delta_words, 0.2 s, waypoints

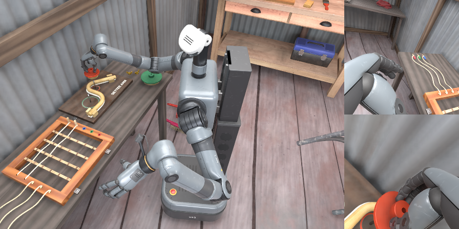R -484 916 1250, 2 100 0, -97 1 26, 29, tips 17 23 123, 25 67 124, 6 71 124, -14 42 56. L -203 801 468, -66 63 41, 44 -13 89, 96, tips 17 13 122, 29 -106 123, 6 -107 125, -18 -107 121. Base. Camera 1077, 1 72 69, 100 -1 0

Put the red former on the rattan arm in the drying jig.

R left 2 near 8 ccw 1 close 14t503524493i499489497m500487495r500500500 L right 0 B500500500
